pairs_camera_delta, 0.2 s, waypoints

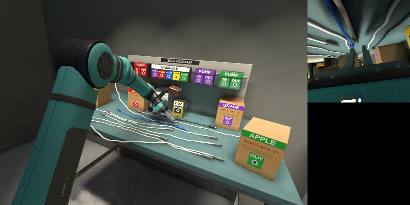R 115 95 927, 69 72 -5, 35 -27 90, 20. Base. Camera 1198, 6 -95 -31

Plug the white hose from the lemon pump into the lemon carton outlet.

position x=+2 y=+28 z=+5 rotation rx=-0.1 ry=+0.3 rz=+0.1 | base forward=+0 left=+0 turn_left=+0.0
